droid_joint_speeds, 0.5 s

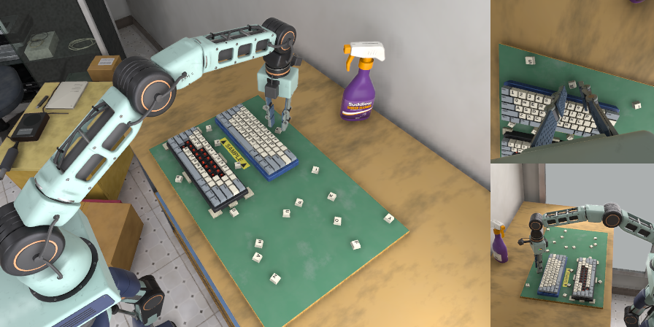R joints -9 58 -2 46 2 76 -23, 693 95 1025, 0 0 -100, 50 -87 0, 30. Torso joints 420. Base. Camera 243 -511 1754, 30 56 -77, 83 -55 -8

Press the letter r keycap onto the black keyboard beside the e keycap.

[0.00, 0.04, 0.00, 0.01, 0.00, -0.05, 0.00, 0.78, 0.000, 0.000, 0.000, 0.000]
